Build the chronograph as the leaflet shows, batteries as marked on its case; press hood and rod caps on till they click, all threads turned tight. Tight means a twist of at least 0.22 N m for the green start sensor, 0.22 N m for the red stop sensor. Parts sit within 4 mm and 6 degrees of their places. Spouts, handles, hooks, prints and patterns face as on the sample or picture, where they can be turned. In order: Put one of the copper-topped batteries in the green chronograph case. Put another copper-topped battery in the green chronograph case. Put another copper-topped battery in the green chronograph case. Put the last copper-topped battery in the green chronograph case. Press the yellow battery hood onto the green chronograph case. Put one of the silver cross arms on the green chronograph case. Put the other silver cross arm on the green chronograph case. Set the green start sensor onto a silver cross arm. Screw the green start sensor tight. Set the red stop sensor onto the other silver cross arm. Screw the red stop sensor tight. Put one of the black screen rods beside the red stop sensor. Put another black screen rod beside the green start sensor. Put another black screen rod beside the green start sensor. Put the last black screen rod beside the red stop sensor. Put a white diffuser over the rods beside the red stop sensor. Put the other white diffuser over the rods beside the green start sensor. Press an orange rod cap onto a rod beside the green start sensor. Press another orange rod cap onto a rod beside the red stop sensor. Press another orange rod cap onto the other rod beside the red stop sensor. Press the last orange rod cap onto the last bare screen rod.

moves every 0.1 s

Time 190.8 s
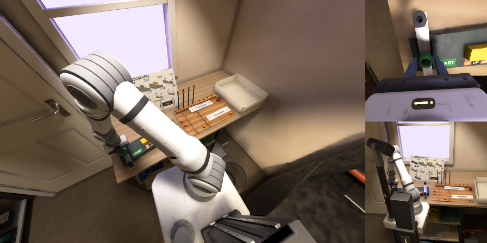C553 R412675323500600500583500556044e458537304 E477554

R500498500
R500491500
R501484501500500500505
R507479505500498500500
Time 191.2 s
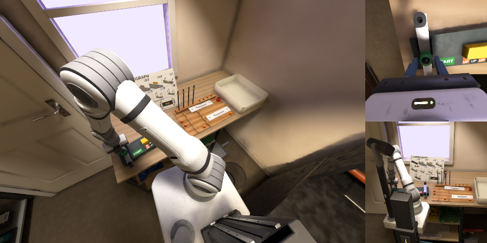C553 R412671323500600500583500556044e460535303 E477554

R515479512500497500500
R527484521500494500500
R537491528500492500500
R542494532500490500500
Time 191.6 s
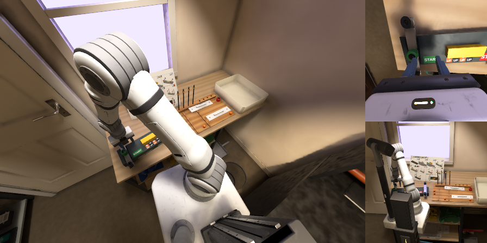C553 R421665330499600500579501561049e470529306 E477554

R544494533501490499500
R544493533501490499500
R543493533500490500500
R543494534500490500500
